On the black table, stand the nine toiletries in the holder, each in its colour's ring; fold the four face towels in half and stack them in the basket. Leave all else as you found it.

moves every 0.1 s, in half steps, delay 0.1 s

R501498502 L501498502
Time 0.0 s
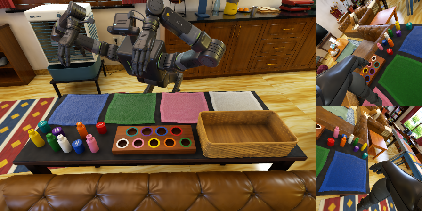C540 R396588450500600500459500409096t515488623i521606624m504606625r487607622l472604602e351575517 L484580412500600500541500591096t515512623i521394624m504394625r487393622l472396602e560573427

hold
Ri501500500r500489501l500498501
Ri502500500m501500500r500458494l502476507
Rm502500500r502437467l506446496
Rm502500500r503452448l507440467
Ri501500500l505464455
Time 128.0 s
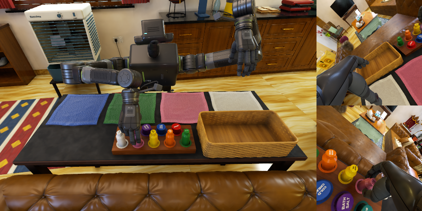C540 R480626354500600500501500400029t515524625i524567625m506568625r490543556l478542551e407587413 L580580406500600500499500600096t515512623i521394624m504394625r487393622l472396602e623588462

Rt500492500i500509500m500509500r500498503l500500502
Ri500509500m500509500r500498506l500499504
Rm500506500r500499505l501498506
Rl500499503
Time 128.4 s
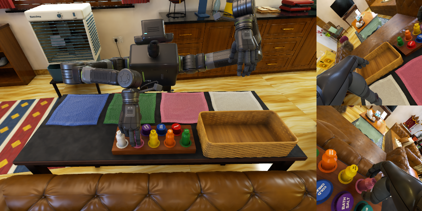C540 R480626354500600500501500400045t514517625i524576625m506577625r490541560l478541554e407587413 L580580406500600500499500600096t515512623i521394624m504394625r487393622l472396602e623588462

Ri500501500r500500502l500500502
Rr500500502l500500502
Rr500500502
Rr500500502
Rr500500502l501500501
Rr500500502
Rl500499501
R500496502l500499501 L496498502t500499500r500502500l500501501
R500490502 L490500501t500494502i500503501m500502500
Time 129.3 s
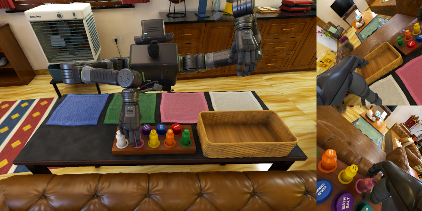C540 R480626354500600500501500400047t514516625i524578625m506578625r490541566l479540559e407587413 L580580406500600500499500600096t515512623i521394624m504394625r487393622l472396602e623588462

R498482502 L482504500500502500500t500498501m500503500r500502500l500501501
R498472502 L472508497
R498462502 L462512494500504500500t500499500i500502500m500503500r500502500l500501501
R498452502 L452516493t500495501i500502501m500501500r500502500l500501501
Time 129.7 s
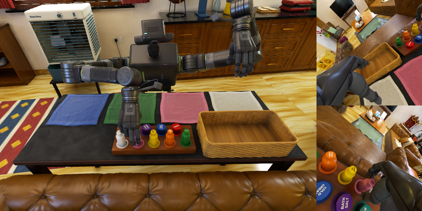C540 R480623354500600500501500400047t514516625i524578625m506578625r490541566l479539560e408586414 L578581405500600500500500600096t515509624i521397625m504396625r488396622l472398603e623588461

R498444504 L444520492500504500500t500497500i500502500m500503500r500503500l500502501
R497436514 L437524490500506500500t500496501i500502501m500501500
R491436525 L431526489498506500500t500490502i500506501m500503500r500503500l500501501
R486446541 L427528489498506500500t500499501i500501500m500501500e483488472
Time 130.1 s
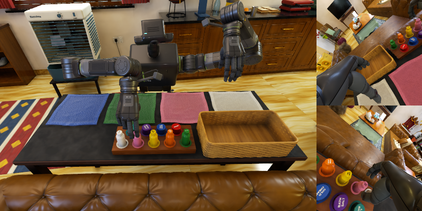C540 R479613354500600500501500400047t514516625i524578625m506578625r490541566l479539560e409581415 L567585403500600501503499600091t515506624i521400626m504399625r488399622l472401605e621587457

R478462556500498500500 L425530488500506500500t500492502i500504501m500504501r500503500l500501500e479484470
R475478568500494500500 L423530488500506500500t500506498i500498499m500503500
R475490570500492500500 L425528488500506500500t500504498i500501499m500504500r500503500
R475498572500490500500 L425530487500506500500t500504498l500501501
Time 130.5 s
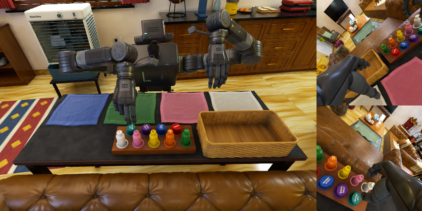C540 R476605364500600500503500400047t514515625i524578625m506578625r490541566l479539560e404578419 L553591400500600500507500600081t515499626i521404627m504403626r488402622l473402605e617584451

R475498570500488500500 L427530487500506502500t500498499i500503499m500502500r500503500l500502502
R475498572502486500500 L427530487500506500500t500492501i500504501m500503500
R475498570502486500500e459502530 L429528489500506500500t500481501i500509501m500506500r500503500l500503501e466484462
R478498564502488500500 L433524489500506500500t500498500i500502500m500501500l500501501
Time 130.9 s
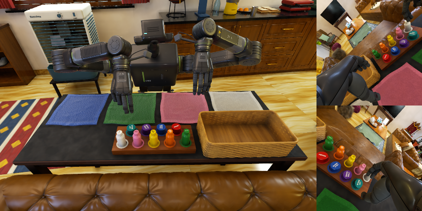C540 R471605378500600499511499401047t514515625i524578625m506578625r490541566l479539560e395579424 L538598397500600501512499599079t515500625i521406626m504406625r488405621l473404607e611581442

R480496558500492500500 L440522492498506502500t500492500i500505500m500502500r500503500l500502501
R483498549500494500500 L452518493t500507499i500498499
R488498541 L462516494500504500500t500498500i500500499m500502500r500503500l500503501
R491498529 L470510495t500490499i500505500m500505500
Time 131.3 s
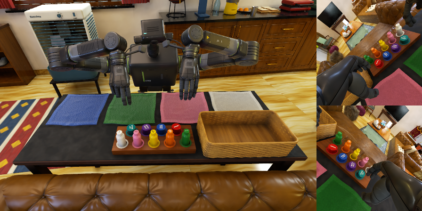C540 R467605390500600499517499401047t514515625i524578625m506578625r490541566l479539560e388579430 L526603395500600500515500599066t515491625i521412626m504409625r488408621l473407608e604579436

R494496521 L478508498500502500500t500499500i500502500m500501500
R497498512 Lt500506499i500499500
Ll500501500
Li500498500
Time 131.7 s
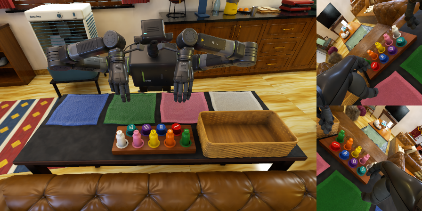C540 R466605394500600500518500402047t514515625i524578625m506578625r490541566l479539560e386579432 L522605394500600500517500599064t515491625i521413625m504411625r488410621l473409608e601578433

Lt500502500l500499500
hold
hold
hold
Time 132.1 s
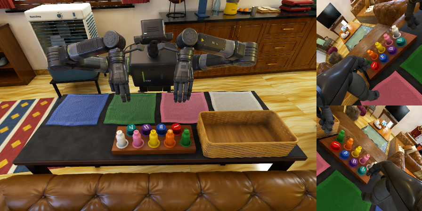C540 R466605394500600500518500402047t514515625i524578625m506578625r490541566l479539560e386579432 L522605394500600500517500599070t515496624i521411625m504411625r488410621l472408608e601578433

R502498502
L502498502
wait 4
Rt500497500i500505501m500502500r500499502
Rt500488501i499512502m499510501r499498516l501498506
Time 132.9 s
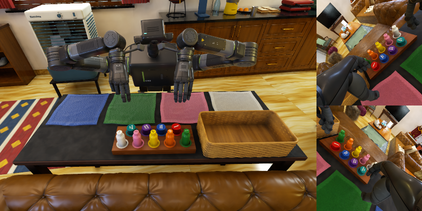C540 R466605394500600500518500402048t514515625i524578625m506578625r490541566l479539560e386579431 L522605394500600500517500599070t515496624i521411625m504411625r488410621l472408608e601579433

Rt501479500i498521500m499520501r498510540l501502528
Rt501477498i497519498m498523500r497543552l497527546
Ri498513497m498518498r498566535l492556537
Ri499507498m499509499l492555514
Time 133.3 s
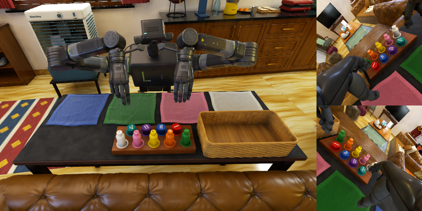C540 R466605394500600500518500402094t515492624i521601625m505601626r488566619l477553603e386579431 L522605394500600500517500599070t515496624i521411625m504411625r488410621l472408608e601579433

Rr501523500l496538494
Rr500508498l501513495
Rr500504499l501507496 B499499500
B494493500
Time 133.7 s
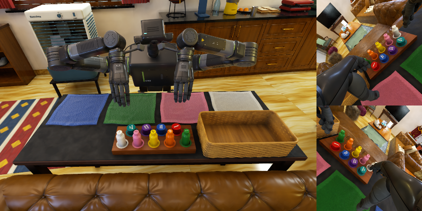C540 R466605394500600500518500402096t515488623i521606624m504606626r488605622l472601604e386579431 L522605394500600500517500599070t515496624i521411625m504411625r488410621l472408608e601579433

B484482499
B474471498
B466462498
B463459498
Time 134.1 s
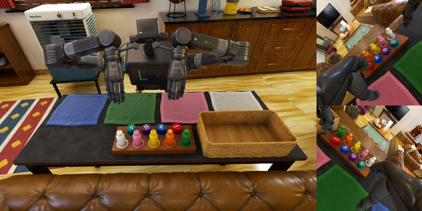C540 R457605402500600500517500402096t515488623i521606624m504606626r488607622l472604602e379579438 L513605402500600500517500599070t515496624i521411625m504411625r488410621l472408608e594578439

B463459498
B468465498
B476473499
B487485499
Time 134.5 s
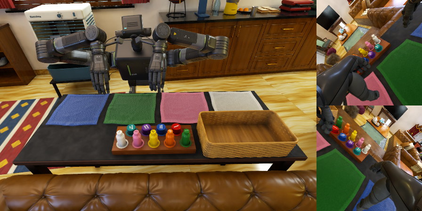C540 R439605417501600500517500401096t515488623i521606624m504606626r488607622l472604602e362579453 L495605417501600500518500598070t515496624i521411625m504411625r488410621l472408608e576579454

hold
hold
hold
hold
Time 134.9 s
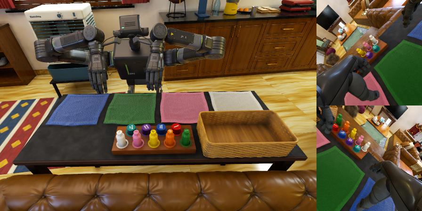C540 R438606418500600500517500401096t515488623i521606624m504606626r488607622l472604602e358579456 L494605418500600501518499598070t515496624i521411625m504411625r488410621l472408608e573579457

L495492508
hold
hold
hold
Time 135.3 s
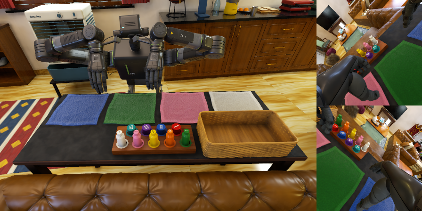C540 R437605419500600500517500401096t515488623i521606624m504606626r488607622l472604602e358579457 L493605419500600500518500598070t515496624i521411625m504411625r488410621l472408608e572578457

hold
hold
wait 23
R500504502t500503501i500497501m500496500r500496500l500498502 L500504502t500499500r500501500l500502501
R502510502t500506501i500493501m500497499r500497500l500498501 L498510502t500494500i500503500m500502500r500503500l500503501
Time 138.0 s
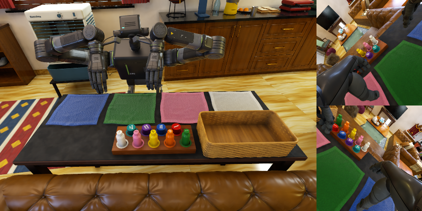C540 R437605419500600500517500401096t515488623i521606624m504606626r488607622l472604602e358579457 L493605418500600500518500598070t515496624i521411625m504411625r488410621l472408608e572579457

R504520502i500494501m500496500r500495500l500497502 L498520504t500497500i500502500r500502500l500502501
R504526502t500506500i500494500m500495500r500495500l500496502 L496526504t500494500i500503500m500502500r500503500l500502500
R504534504t500505500i500496500m500495500r500495500l500496502 L496534504t501484499i500508500m500505499l500502500
R506538505t499505500i500494500m500495500r500495500 L496540504t500499500i500501500m500501500r500503500l500502500
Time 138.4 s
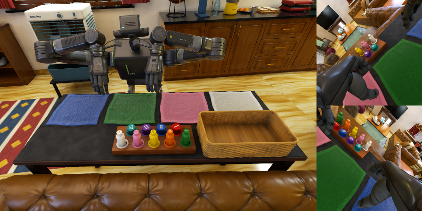C540 R438610419500600500517500401087t515496624i521597625m504600625r488600622l472599605e357580456 L492609419500600500518500598061t515490624i521414625m504413625r488414621l473413610e573580456

R506546505t500505500i500495500m500495500r500495500 L495544506t500497500i500504500m500503500l499499499
R508548505t500505500i500494500m500495500r500495500l500496502 L493548505t499506500i500500499m500502500r500502500l500503500
R506548503500498500500t500506500i500495500m500495500r500495500 L493550505i500501500l499498499
R506546503t500505500i500494500m500493500r500495500l500494502 L494550503t500502500i500501500m500502500r500503500l499494498e499516492
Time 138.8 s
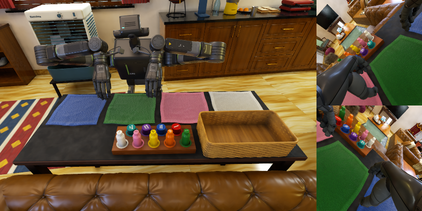C540 R439619419500600500517500401074t515503624i521590625m504594625r488593622l472594607e357584454 L491619419500600500518500598054t515487624i521418625m504417625r488416621l474420611e573584454

R506548505t500505500i500495500m500495500r500495500l500496501e499518492 L496548504500498500500m500502500l499496498
R504550504t500505500i500494500m500493500r500493500l500495501e499516494 L496548504t500498500i500502500m500502500l499493498
R504548502t500505500i500495500l500494500 L498546504t500496500r500502500l499500498
R502546502t500504500i500496500m500495500r500495500l500494500 L498546504t500490499i500505500m500502500l499500498
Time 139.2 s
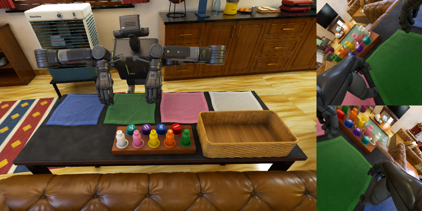C540 R440629419500600500518500402060t515509624i521583625m504586625r488586621l472587609e357587453 L490629420500600500517500599053t515487624i521420625m504419625r488419621l474417611e573587453

R502536502t500504500m500495500r500495500l500496500 L498538502t500498500i500501500m500501500l499498499
R500530502i500498500m500499500 L500532504t500502500m500501500l499500499
R500522502t500507500i500495500m500499500 L500522502
R500516502t500501500i500499500 L500516502
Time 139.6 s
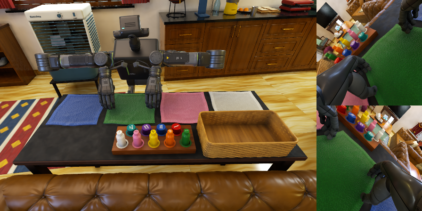C540 R440637419500600500518500402052t515513624i521579625m504582625r488580622l472582609e356591451 L490637420500600500517499599048t515484624i521421625m504420625r488420621l472417609e574591451

R500506502t500506500i500498500m500496500
Rt500498500i500502500m500498500
R500498502
hold
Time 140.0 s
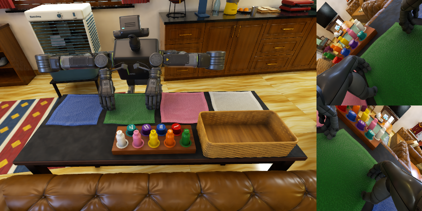C540 R440638419500600500517500402047t515516624i521578625m504579625r488580622l472582609e356593451 L490639420500600500517500599049t515485624i521421625m504420625r488420621l472418609e574592451

hold
R500500502 L500500500
R500502502 L500502502
R500504502 L500504502
R500504502 L500504502
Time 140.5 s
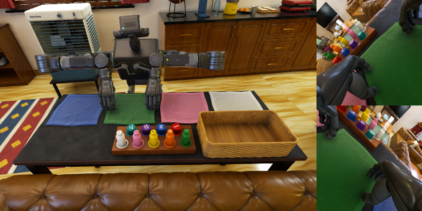C540 R440639419500600500517500402050t515514624i521579625m504579625r488580622l472582609e356593451 L490639420500600500517500599049t515485624i521421625m504420625r488420621l472418609e574593450

R500506502 L502504502
R502506502 L502506502
R502506502 L500506502
R500506502i501501500 L500506502
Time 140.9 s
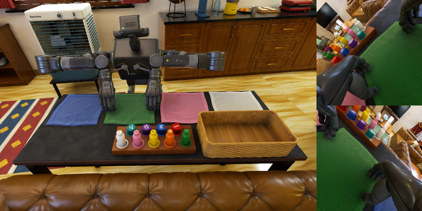C540 R440640419500600500517500402050t515514624i521579625m504579625r488580622l472582609e356593451 L490640420500600500517500599049t515485624i521421625m504420625r488420621l472418609e574593450

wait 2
Lt500501501
Lm499501501
Rm499501501
Ri500501501
hold
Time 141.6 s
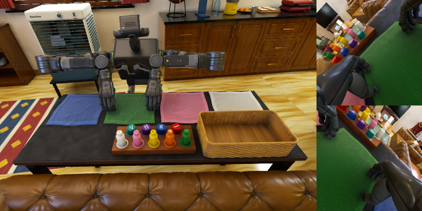C540 R440640419500600500517499402050t515514624i521579626m504579625r488580622l472582609e356594451 L490640420500600500517500599049t515485625i521421625m504421625r488420621l472418609e574593450

R500504502t500502500i500498500m500498500r500497500l500498500 Lt500499499i501502500m500502500r500503500l500502500
Rt501510499i500495499r500493500l500493500 L502504502t501491499i500504500r500506500l500506500
R500504502t501520497i500490498m500495499 Lt501482497i500509499m500505499
R500502502t502527495i500487498m500493499 Lt502475495i500513498m500507499r500504500
Rt502525494i500486498m500490499r500496500l500497500 Lt502476493i500515497m500510498r500504500l500503500
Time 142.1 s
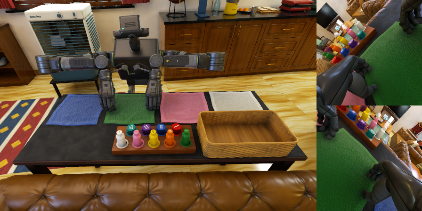C540 R440640419500600499517499402035t515526623i521572624m504578625r488574622l472575609e356594451 L490640420500600500517500599036t515475623i521425625m504422625r488425622l472424609e574594450

Rt501512497m500490499r500495500l500495500 Lt501486496i500511498m500509499r499505500l500505500
R499502506t500500501i500495499m500492499r500493500l500493500 Lt500498501r499506500l500506500
Rt499494503i500498501m500495500r500493500l500493500 Lt499505503i500502500m500505500r500506500l500506500
R500504504t499492503i500499501l500495500 Lt499508503i500500501r500505500l500505500
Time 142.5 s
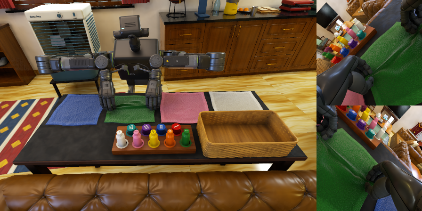C540 R440640419500600499518499402011t517541620i521564624m504569624r488567622l472569609e356594451 L490640419500600500517500599011t517459620i521436623m504429624r487432622l472430609e574594450

Rt499493502i500500501r500496500l500497500 L500504504t499507502m500503500r500504500l500504500
Rm500497500r500497500l500497500 Lt499507502i500499501m500503501
Rt499495501 Li500498501m500502501
R500506504t500496501i500501500m500498500 L500506504t500505502
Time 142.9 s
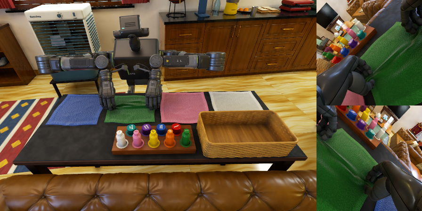C540 R440640419501600499517499402017t516534622i521564625m504568625r488562622l472564609e356594451 L490640419500600500517500599018t515466622i521436624m504431625r487437622l472434609e574594450

Rt500495501i500502500m500499500r500502500l500502500 Lt500505501i500497501r500499500l500499500
Rt500494502i500504501m500501501r500505500l500506500 L502506504t500506501i500496501m500501500r500496500l500496500
Rt500492501i500505501r500507500l501508500 Lt500507501i500495501m500499500r500494500l501494500
Rt500496501i500503501m500501500r500503500l501503500 Lt500504501i500498501m500502500r500497500l501498500
Rt499495501i500502501m500498500 L500504504t500502501i500498501m500500501r500501500l500502500
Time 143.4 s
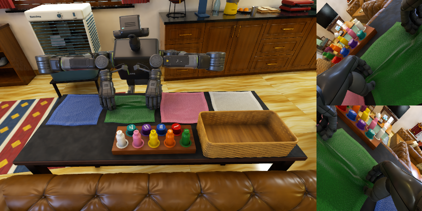C540 R440640419501600499517499402021t515531623i521565625m504568625r488566622l472569609e356594451 L490640420500600499517501599023t515470623i521435625m504431625r487433622l472431609e574594450

R500504504t500497501m500500501r500498500l500498500 Lt500496500i500501500m500501500r500505500l500505500
Rt500503500i500499500m500498500r500495500l500495500 Lt501489497i500505498m500503499
Rt501510498i500495499m500496499 Lt501484495i500508498m500505499l500503500
Rt502520493i500489497m500493498 Lt503476491i500513496m500508498
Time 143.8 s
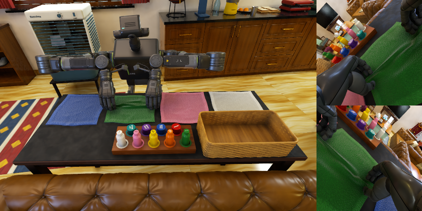C540 R440640419500600499517499402022t515530623i521565625m504568625r488565622l473568609e356594451 L490640420500600500517500599020t515468623i521435625m504430625r487436622l473434609e574594450

Rt503528488i499484495m500490497r500498500l500498500 Lt503478490i500514495m500509497r500501500
Rt502523489i499485494m500491497l500498500 L501504506t502481491i499514495m500509497r500502500l500501500
Rt502518492i499485495m500492498r500498500l500497500 Lt502481491i499515495m500508498r500503500l500502500
Ri500484495m501492498r500498500 Li499516495l500502500
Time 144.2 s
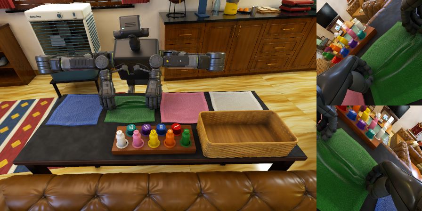C540 R440640419501600499518499402003t516545619i520562624m504564624r488561622l473564609e356594451 L490640419500600500517500599004t516456620i521438624m504436623r487438622l472436609e574594450

Rt503518491i500483494m501491497r500497500l500498500 Lt503481490i499517494m500508498r500502500l500503500
R500506502t503519491i500482494m501490497r500497500l500497500 L502506504t503480490i499518494r500502500
R500506504 Lm501508498
Rt502520490i499482493r500498500 L502506504t503479489m501508498l500501500
Ri498481493m500489496r500498500l500498500 Li500519494m501509498r500502500l500502500
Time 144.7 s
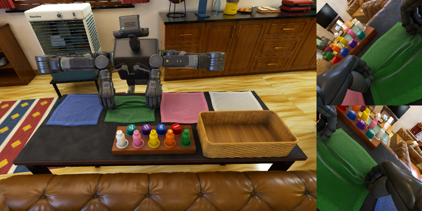C540 R440640419501600499517499402002t517545620i522561625m505563625r488558622l472559609e356594451 L490640420500600499517501599003t516455621i520438625m504437624r487441622l472439609e574594450

Rt502521489 Lm500509497
R500506504 Lt503478488i499519493m500509497
R500504504i499480492r500499500 Lt503477488i499519493m500509497r500501500l500501500
Rl500499500 Lr500501500
Rm500489496 L502506504m501509497
Lt503476488r500501500l500501500
Rr500499500 Li499520493m500510497
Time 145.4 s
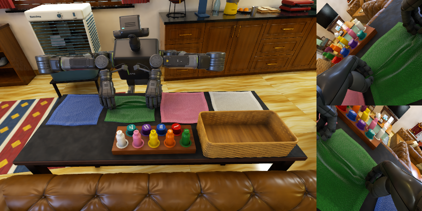C540 R440640419501600499517499402001t517546620i521561625m504562625r488556622l472557609e356594451 L490640419500600499517501599002t517456621i521439626m504438625r487444622l472442609e574594450

hold
Lt503475487i499520492m500510496r500501500l500501500
R500504504t503522488 L501506506i499521492m500511496
R500500504 L501502506r500501500l500501500
R500496504 L499496506t502474486r500501500
R500490504 L499492506r500501500l500501500
R500482504 L500484504m501510496r500501500
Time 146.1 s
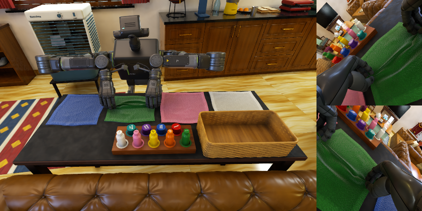C540 R440640419500600500518500402001t517545620i521561625m504561625r488555622l472557609e356594451 L490640419500600500517500599001t518457622i524440626m503440625r487446622l472444609e574593450

R500476502 L500478504t502473486i496521491l500501500
R500472500i499480492m501490496r500499500 L500472502r500501500
R500470500 L500470500
R500466500 L500466498i499522491
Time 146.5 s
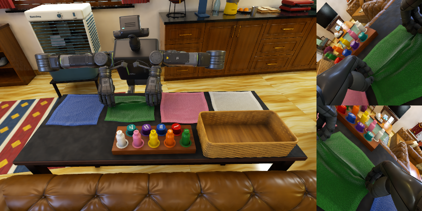C540 R440635419500600500518500402000t517545621i521561626m504561625r488554622l472557609e356592451 L490635420500600500517500599001t516456622i521439626m504441625r487447622l472445609e574592451

R500464500i499479492l500499500 L500462500
R498462498 L500460500l500501500
R498460498t502523488m500489496 L502462500e497480508
R500460498t502524488r500499500 L502462498
